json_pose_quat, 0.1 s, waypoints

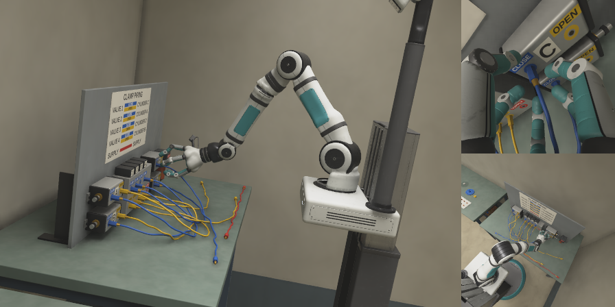R 688 -179 132, 90 -2 -43, -43 13 -90, 53, tips 0 -48 149, 26 -9 146, 16 22 146, -16 22 146, -26 -8 147. Base. Camera 285 1620 565, 9 -98 -19, -98 -12 15
{"arm": {"position": [0.688, -0.179, 0.132], "rotation": [0.396, -0.556, 0.638, -0.357], "gripper": 0.053, "thumb": [0.000, -0.048, 0.149], "index": [0.026, -0.009, 0.146], "middle": [0.016, 0.022, 0.146], "ring": [-0.016, 0.022, 0.146], "little": [-0.026, -0.008, 0.147]}, "base": [0.000, 0.000, 0.000]}

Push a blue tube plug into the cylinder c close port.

{"arm": {"position": [0.668, -0.181, 0.146], "rotation": [0.395, -0.556, 0.638, -0.356], "gripper": 0.048, "thumb": [0.000, -0.038, 0.147], "little": [-0.026, -0.009, 0.146]}, "base": [0.000, 0.000, -0.001]}
